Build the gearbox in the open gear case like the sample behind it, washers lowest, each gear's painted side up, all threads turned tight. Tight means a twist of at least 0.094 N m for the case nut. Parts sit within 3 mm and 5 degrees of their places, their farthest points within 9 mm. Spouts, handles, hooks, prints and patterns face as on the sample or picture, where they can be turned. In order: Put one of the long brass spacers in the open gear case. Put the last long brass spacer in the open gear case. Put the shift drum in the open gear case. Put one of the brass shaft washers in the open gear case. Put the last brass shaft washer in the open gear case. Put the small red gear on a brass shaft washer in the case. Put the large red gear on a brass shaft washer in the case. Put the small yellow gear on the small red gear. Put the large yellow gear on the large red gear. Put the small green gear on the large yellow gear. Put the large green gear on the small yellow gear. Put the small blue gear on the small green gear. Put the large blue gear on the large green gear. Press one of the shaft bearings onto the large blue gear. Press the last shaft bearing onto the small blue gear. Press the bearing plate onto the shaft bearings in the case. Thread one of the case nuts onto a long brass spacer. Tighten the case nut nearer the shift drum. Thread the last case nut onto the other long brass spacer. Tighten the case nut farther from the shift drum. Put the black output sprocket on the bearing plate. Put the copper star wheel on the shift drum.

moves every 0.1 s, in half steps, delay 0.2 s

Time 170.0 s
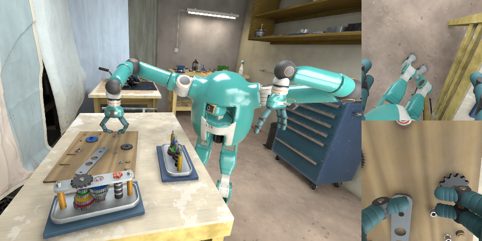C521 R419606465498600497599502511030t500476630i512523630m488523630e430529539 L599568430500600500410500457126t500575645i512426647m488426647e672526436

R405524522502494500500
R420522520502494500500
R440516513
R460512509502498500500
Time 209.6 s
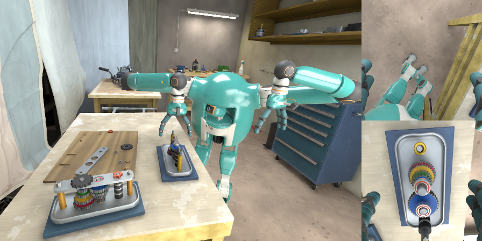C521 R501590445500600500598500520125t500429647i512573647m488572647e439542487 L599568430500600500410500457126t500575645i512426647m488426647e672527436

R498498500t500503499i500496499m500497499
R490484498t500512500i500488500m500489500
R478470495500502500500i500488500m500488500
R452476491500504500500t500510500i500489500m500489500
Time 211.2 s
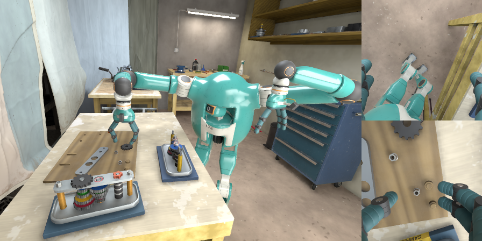C521 R440599433500600500600500500048t500461646i512527647m488527647e431544507 L599568430500600500410500457126t500575645i512426647m488426647e672527436

R398530478500510502500t500502499i500497499m500497499
R410534480498508502500t500508498i500492498m500492498
R428536484498506502500t500503499i500498499m500498499
R452534489500504502500t500510498i500495499m500495499
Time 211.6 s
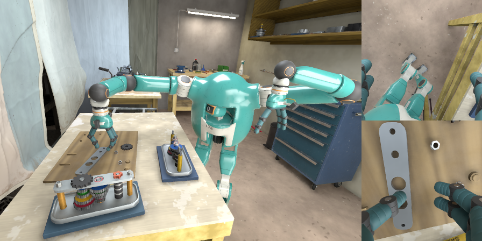C521 R420606428501600500600499494035t500471645i512523646m488522646e432548502 L599568430500600500410500457126t500575645i512426647m488426647e672527436

R476530493t500501501i500503501m500504501
R490518498
Rm500504501
hold
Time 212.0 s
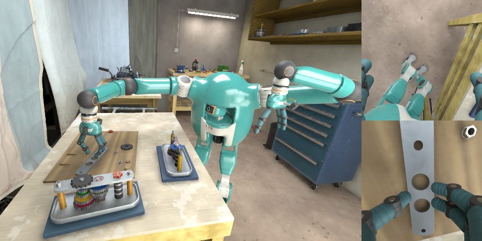C521 R413612427500600501600500492029t500476645i512522646m488522646e433551498 L599568430500600500410500457126t500575645i512426647m488426647e672527436

hold
R502512502e498498502
R502524502e500502506
R502526502
R500520500
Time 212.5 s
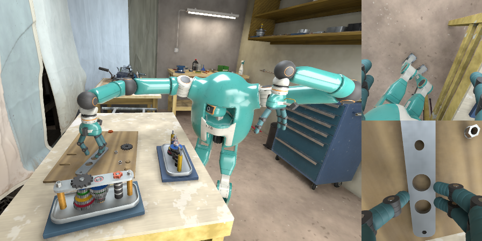C521 R413614427500600500600500492031t500475645i512523646m488524647e433551499 L599569430500600500410500457126t500575645i512426647m488426647e672527436

R500514500
R500504500
hold
hold
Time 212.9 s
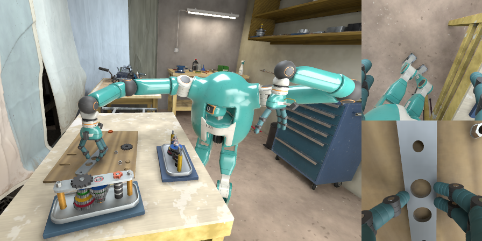C521 R413617427500600500600500492031t500475645i512523646m488524647e433552499 L599568430500600500410500457126t500575645i512426647m488426647e672526436

Rt500505500i500496500m500495500
hold
Rt500505500m500495500
Rt500505500i500495500m500494500
Rt500500499
Rt500500499i500501500m500494499
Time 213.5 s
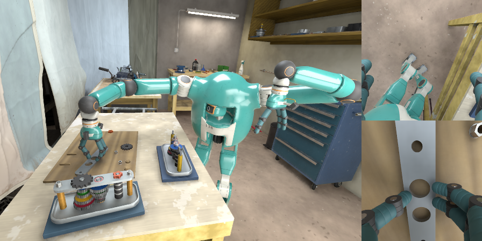C521 R413616427500600500600500492025t500478646i512521647m488520647e433552499 L599568430500600500410500457126t500575645i512426647m488426647e672526436

Rt500509497i500495498m500494498
Rt500517495i500491497m500490496
Rt500523491i500486495m500485494
hold
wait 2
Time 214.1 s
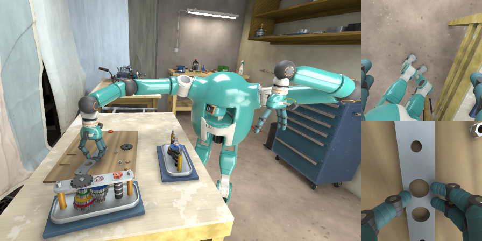C521 R413616427500600500600500492025t500477646i512520646m488519647e433552499 L599568430500600500410500457126t500575645i512426647m488426647e672526436

R502494502500502500500
R506480502500506500500
R520460502500522500500
R538448503500538500500
R556452505500556500500
R568460506500570498500
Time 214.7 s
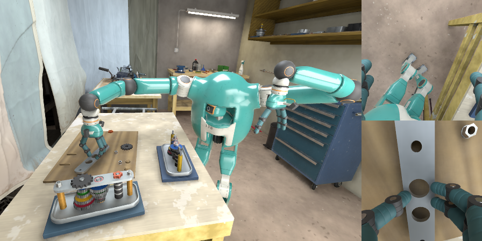C521 R417610428500600500597500476025t500477646i512520646m488520647e432549501 L599568430500600500410500457126t500575645i512426647m488426647e672526436

R574472506500576498500e496482514
R574476506500578498500e498484510
R574478508500578498500e500486502
R574474506498578498500
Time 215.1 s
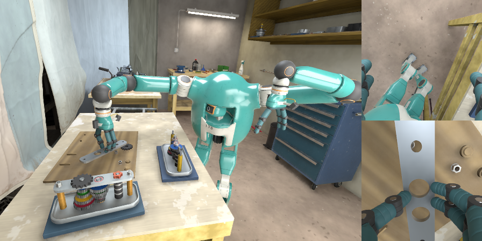C521 R430604429500600500576500436025t500477646i512520646m488520647e431546504 L599569430500600500410500457126t500575645i512426647m488426647e672527436

R576484508500578498500
R574480508500576498500
R574478508500576498500
R574478506500578498500
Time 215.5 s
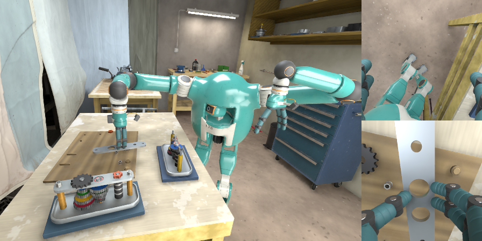C521 R446599430500600500530500404025t500477646i512520646m488520647e432544503 L599568430500600500410500457126t500575645i512426647m488426647e672527436

R574478506500578498500
R574480506500578498500e511488476
R574480508500578498500
R574480508500576498500
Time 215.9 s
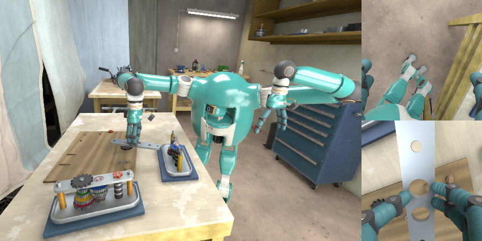C521 R462595431500600500474499404025t500477646i512520646m488520647e433542499 L599568430500600500410500457126t500575645i512426647m488426647e672527436

R574478508500576498500
R574478506500578498500
R572480506500576498500
R568482506500570498500
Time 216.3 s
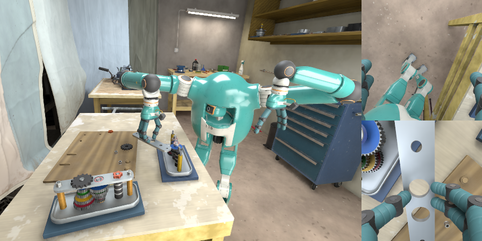C521 R478590433500600500426500433025t500477646i512520646m488520647e436541493 L599568430500600500410500457126t500575645i512426647m488426647e672527436

R556484505500558498500e519484472
R538488505502542498500e514486480
R520492502500522500500
R506498500500508500500
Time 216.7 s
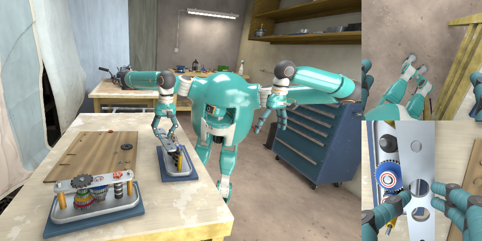C521 R491587434500600500404500473025t500477646i512520646m488520647e440539487 L599568430500600500410500457126t500575645i512426647m488426647e672527436

hold
hold
R518500504
R536500509502500500500
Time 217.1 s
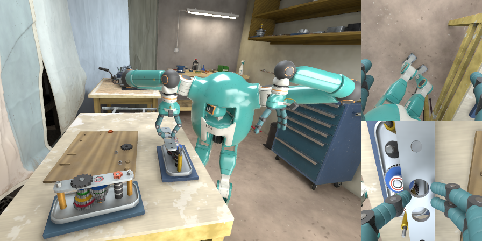C521 R493586434500600500402500480025t500477646i512520646m488520647e441539486 L599568430500600500410500457126t500575645i512426647m488426647e672527436

R544498511
R540498511502498500500
R524498507
R508500502502500498500
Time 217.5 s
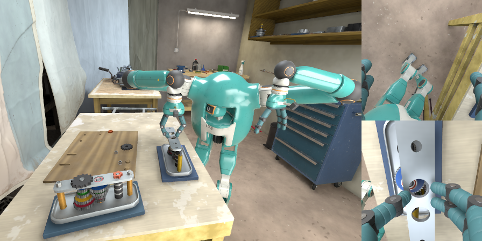C521 R500586435500600501402500480025t500477646i512520646m488520647e443539482 L599568430500600500410500457126t500575645i512426647m488426647e672527436

hold
hold
hold
R500502500
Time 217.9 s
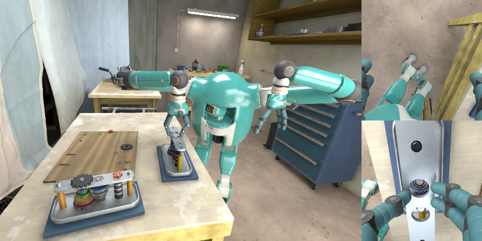C521 R502586436501600502402501479025t500477646i512520646m488520647e444539481 L599568430500600500410500457126t500575645i512426647m488426647e672527436

R500504500498500500500
R500508500
R500508500
R500510500
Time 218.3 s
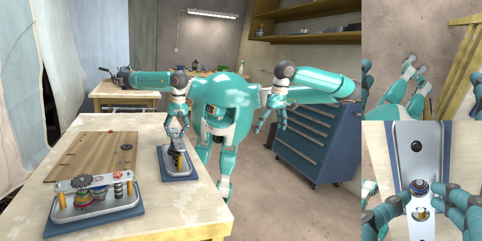C521 R502587436501600501402501479025t500477646i512520646m488520647e444539481 L599568430500600500410500457126t500575645i512426647m488426647e672527436

R500510500
R500510500
R500508500
R500508500
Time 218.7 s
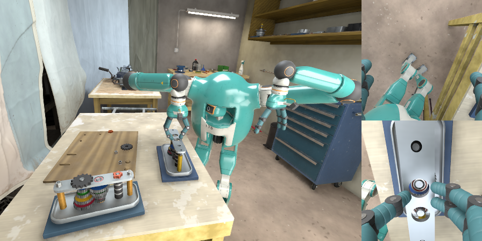C521 R502590436501600501402501479025t500477646i512520646m488520647e443541481 L599568430500600500410500457126t500575645i512426647m488426647e672527436

R500508500
R500510500
R500508502
R500504502
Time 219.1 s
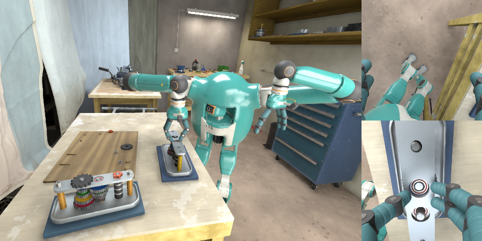C521 R502592436501600501402501479025t500477646i512520646m488520647e443542481 L599568430500600500410500457126t500575645i512426647m488426647e672527436

hold
R500504500
hold
hold
R500500500
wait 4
Rt500518493i500488496m500488495
Rt500508497i500496498m500496498
Rt500500499i500502500m500502500
Rt500498500i500504500m500504500
Rt500497500m500504500
hold
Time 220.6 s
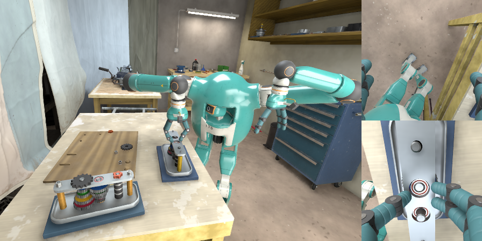C521 R502592436501600501402501479026t500477645i512521646m488521647e443542481 L599568430500600500410500457126t500575645i512426647m488426647e672527436

R500492500t500499500m500501500
R500484500498500502500
R500486502
R500494502498500500500
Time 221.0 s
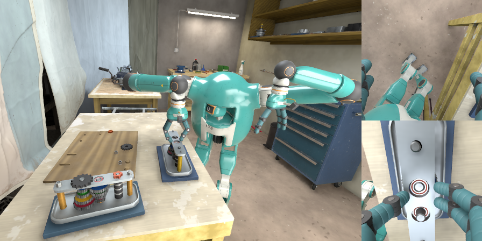C521 R502591436500600501402501479032t500475645i512524647m488524647e443541481 L599568430500600500410500457126t500575645i512426647m488426647e672527436

hold
hold
R500500500500456500500t500502500i500498500m500497500
R500500500500412502500t500504500i500495500m500495500
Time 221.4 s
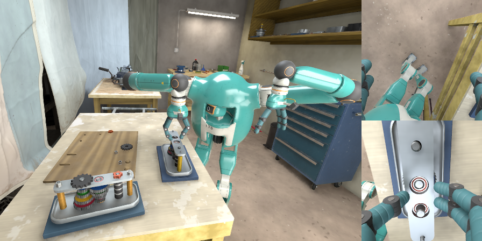C521 R502590436500600500402500479032t500475645i512524647m488524647e443541482 L599568430500600500410500457126t500575645i512426647m488426647e672527436

R500502500500394502500t500504500m500495500
R502502500500396502500t500504500i500495500m500495500
R500500500500394502500t500504500i500495500m500495500
R500500500500394502500t500504500i500496500e502500498
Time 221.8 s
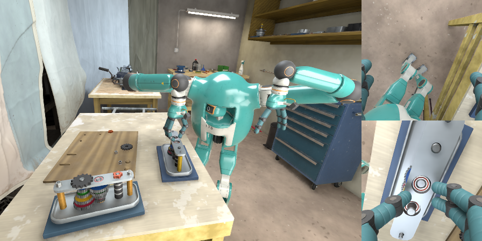C521 R502590436500600500431500427024t500479645i512520647m488519647e443543481 L599568430500600500410500457126t500575645i512426647m488426647e672527436

R500500500502394500500t500503499i500498499m500498499
R502498500502394500500t500508497i500494498m500493498
R502500500500392502500t500502500i500498500m500498500
R500500500500394502500t500505499i500496499m500496499
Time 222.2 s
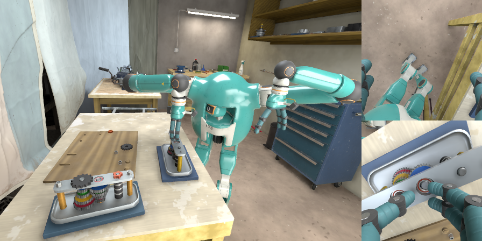C521 R502590436500600500512500401013t500485644i512515646m488514646e443544481 L599568430500600500410500457126t500575645i512426647m488426647e672527436

R500500500500394500500t500496502i500502501m500502501
R500500500500394500500t500497502m500503501e500502500
R500502500500392502500t500497501
R502500500500392502500
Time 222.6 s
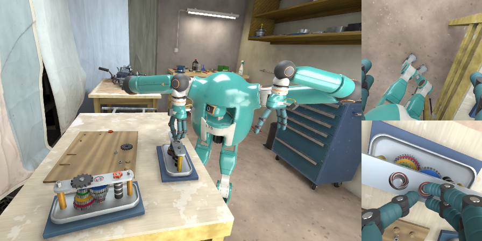C521 R502590436500600500572500431010t500486645i512513646m488512646e444545481 L599568430500600500410500457126t500575645i512426647m488426647e672527436

R502500500500394500500
R500500500500394500500
R500500500500394502500
R500500500500394502500e502500498
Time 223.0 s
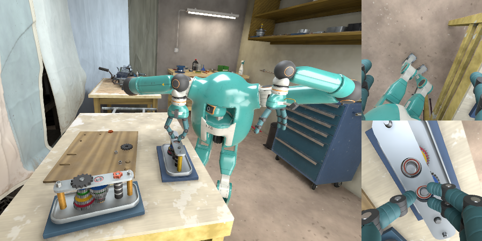C521 R502590436500600500600500502014t500484645i512515646m488515647e444547480 L599568430500600500410500457126t500575645i512426647m488426647e672527436

R500500500500394502500e500486502
R500500500500392502500e498480504
R502500500500392500500
R502500500500394500500
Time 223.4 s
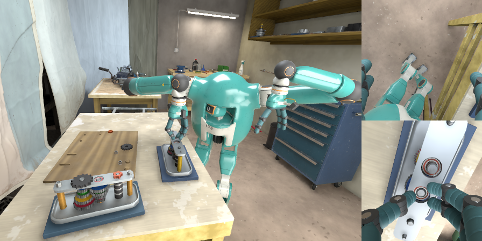C521 R502590436500600500570500572014t500484645i512515646m488515647e444545480 L599568430500600500410500457126t500575645i512426647m488426647e672526436

R500500500500394502500
R500500500502400502500e500502498
R500500500508436500500
R500502498512476502500e510486488
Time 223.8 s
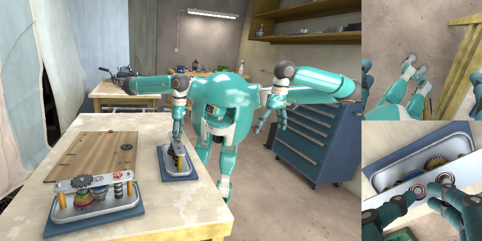C521 R502590436500600500499500600014t500484645i512515646m488515647e444546480 L599568430500600500410500457126t500575645i512426647m488426647e672527436

R502506498
R502508500e502486500
R500512502
R498510500
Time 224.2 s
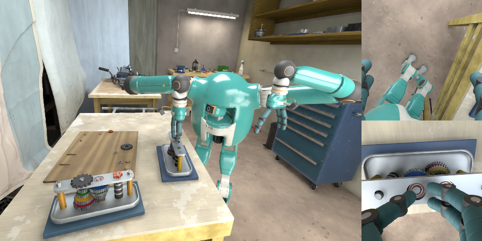C521 R503591436499600506479494598014t500484645i512515646m488515647e445544478 L599568430500600500410500457126t500575645i512426647m488426647e672527436

R500510500
R500510498
R500514498
R500516500
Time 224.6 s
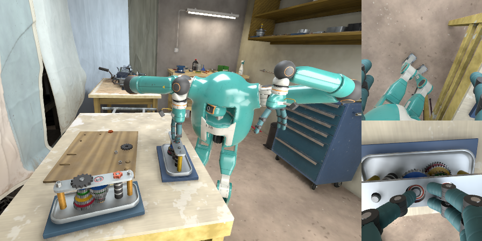C521 R502592436499600506480494598014t500484645i512515646m488515646e445544479 L599568430500600500410500457126t500575645i512426647m488426647e672526436

R500516500
R498520500502500500500t500499501
R498524500m500499500
R498526500m500498500
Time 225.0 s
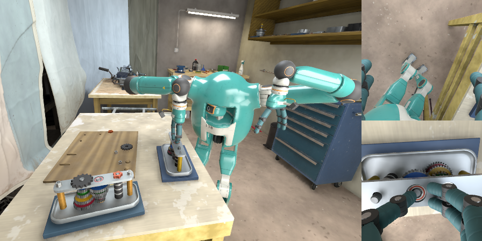C521 R503593436499600505480495598014t500485644i512515646m488516646e445545479 L599568430500600500410500457126t500575645i512426647m488426647e672526436

hold
R498526500t500499502
Ri500501502m500498501
hold
